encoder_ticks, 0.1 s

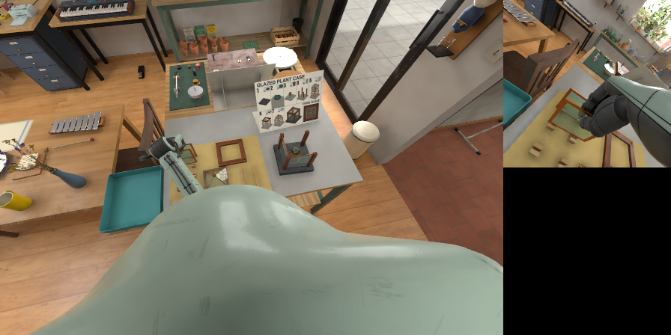R joints -26 17 91 -17 -74 27, 652 232 157, 3 0 -100, 100 -2 3, 0, tips 19 47 148, 31 63 150, 8 64 149, -13 50 68. Torso joints 773. Camera 93 -14 934, 45 -11 -89, -23 -97 0
1753,2244,3088,1852,1205,2353,0,19,47,148,31,63,150,8,64,149,-13,50,68,773

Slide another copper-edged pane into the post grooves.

1792,2226,3157,1878,1166,2304,0,21,65,141,28,53,146,8,56,146,-13,51,68,773
